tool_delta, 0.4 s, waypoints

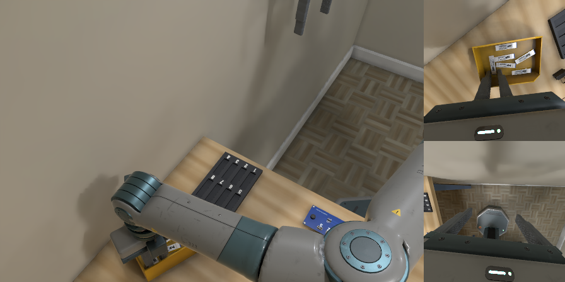R 280 579 926, 0 100 0, 65 0 76, 128. L -118 782 315, 0 100 0, 85 1 53, 19. Camera 811, 0 77 64, 100 0 0

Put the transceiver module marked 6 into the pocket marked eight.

R500500500500500500500 L499499506500500499500
